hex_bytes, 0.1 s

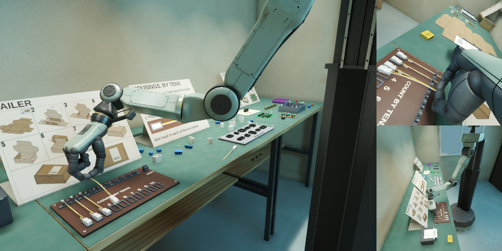R -289 329 637, 6 99 -14, -66 -7 -75, 0, tips 22 49 129, 25 62 131, 8 54 76, -13 51 67. Base. Camera 1157, 0 26 96, 100 2 0

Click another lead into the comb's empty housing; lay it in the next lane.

80080381A8077EF7F0FFF800800800800800800800800800800800800800800800
